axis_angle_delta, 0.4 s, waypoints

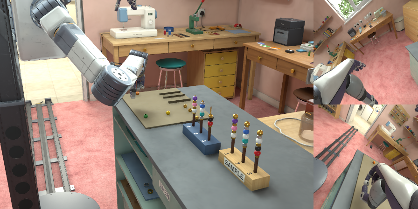R 382 -102 61, 0 0 -100, 21 98 1, 5, tips 18 32 106, 18 60 108, 7 45 64, -10 41 58, -22 42 52. L 500 375 385, 0 0 -100, -96 -29 0, 96, tips 15 12 123, 21 -106 124, 4 -106 125, -13 -107 122, -28 -104 102. Base. Camera -22 -1452 591, 33 87 -37, 93 -36 0

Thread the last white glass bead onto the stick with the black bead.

right position: 2.8 -8.7 4.0; rotation: 0.00 0.00 -1.00 19.2; gripper: 0.0; thumb: 0.0 0.2 -0.2; index: 0.1 -0.3 -0.1; middle: 0.0 0.0 0.0; ring: 0.0 0.0 0.0; little: 0.0 0.0 0.0
left position: 0.0 0.0 0.0; rotation: 0.96 0.23 0.15 0.1
base: 0.0 0.0 0.0
